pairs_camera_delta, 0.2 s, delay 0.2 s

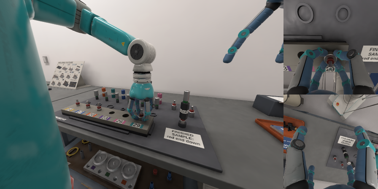R 231 -62 148, 0 95 30, -64 -23 73, 126, tips 0 -73 123, 72 0 123, 0 72 123, -72 0 123. L 0 79 349, -1 96 30, 91 -12 41, 23, tips 0 18 122, 18 0 122, 0 -19 122, -18 0 122. Base. Head 50 18. Camera 1080, 0 -95 -30

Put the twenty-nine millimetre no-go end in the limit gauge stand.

R: position x=+0 y=+0 z=+0 | L: position x=+0 y=+0 z=+0 rotation rx=-0.1 ry=+0.0 rz=+0.2 grip=+3 thumb thumb_x=+0 thumb_y=+2 thumb_z=+0 index index_x=+2 index_y=+0 index_z=+0 middle middle_x=+0 middle_y=-2 middle_z=+0 ring ring_x=-1 ring_y=+0 ring_z=+0 | base forward=+0 left=+0 turn_left=+0.0
